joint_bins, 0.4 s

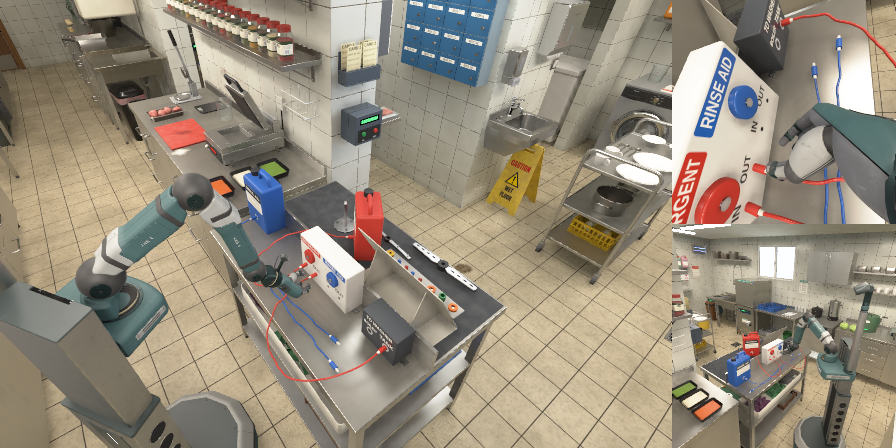R joints 46 49 119 -30 111, 474 -390 116, 89 -11 -44, -40 -66 -64, 17, tips 15 24 124, 15 69 125, 6 43 74. Torso joints 812. Base. Camera -339 -803 1138, 72 26 -64, 34 -94 1

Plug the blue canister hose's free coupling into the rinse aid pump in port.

137 125 130 126 64 45 128 128 128 128 128 128 128 128 128 128 128 128 128
